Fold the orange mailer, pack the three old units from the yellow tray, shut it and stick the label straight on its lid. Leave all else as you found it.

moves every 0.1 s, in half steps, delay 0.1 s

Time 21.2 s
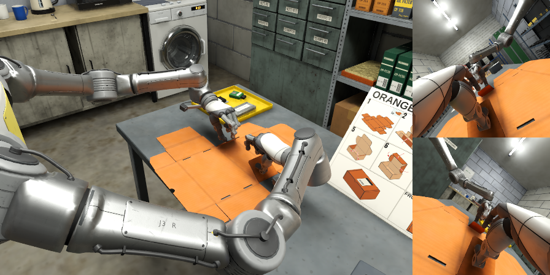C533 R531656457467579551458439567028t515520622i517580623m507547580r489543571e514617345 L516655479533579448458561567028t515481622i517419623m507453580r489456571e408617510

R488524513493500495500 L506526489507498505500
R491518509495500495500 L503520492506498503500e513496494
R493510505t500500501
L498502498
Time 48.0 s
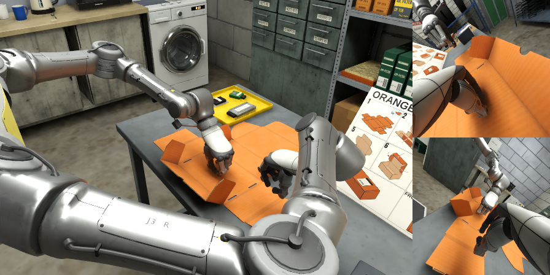C533 R539645411487598516442479579000t518539622i519563624m507547580r489543571e520586312 L505667453500600500440500580000t519459618i521449619m508452568r488454560e416595514

Rt501505500i501495500 Lt501485496
Rt501505500i501495500 Lt501485496
Rt500502499i500498499 Lt501485496
Rt501505498i501495497m500500499r500501498 Lt501485496
Rt500503499i500496498m500500496r500500497 Lt501485496
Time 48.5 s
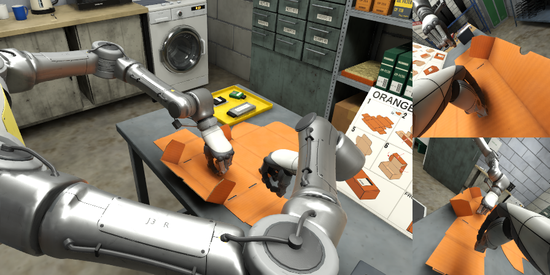C533 R539645411487598517442479579000t519544622i519558624m507547580r489543571e520586312 L505667453500600500440500580000t519459618i521449619m508452568r488454560e416595514

Rr500500497 Lt501485496
Rm500500497r500500497 Lt501485497
Rt500503499m500500498 Lt501485496
Rr500501498 Lt501485496
Rm500500499 Lt501485496
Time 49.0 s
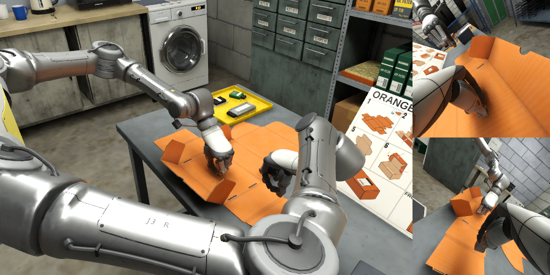C533 R539645411487598517442479579000t519544622i519557624m507548575r489544566e520586312 L505667453500600500440500580000t519459618i521449619m508452568r488454560e416595514

Ri501498499 Lt501485496
Lt501485496
Lt501485496
Rt500502499 Lt501485497
Lt501485497
Lt501485496
Lt501485496
Lt501485496
Lt501485496
Lt501485496
Rt500500499i500500499 Lt501485496
R498498502t498490500i498510500m499500502r500499502 Lt501485496
R498496502t497480500i498519500m499499505r500499505 Lt501485496
Rt497478500i497522500m500500502r500499505 Lt501485496
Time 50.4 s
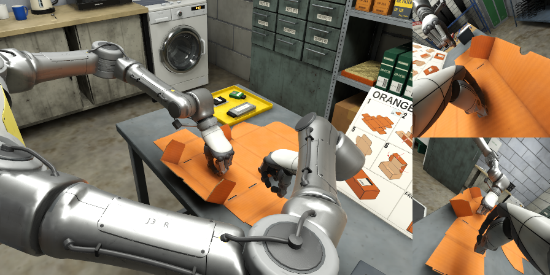C533 R539645411487598517442479579001t518539622i519563624m507547576r489544567e520586312 L505667453500600500440500580000t519459618i521449619m508452568r488454560e416595514

R503496494m500500502 Lt501485496
R511494479t499494500m500500502 Lt501485497
R523500463502500500500 Lt501485497
R533512450i500499500 Lt501485496
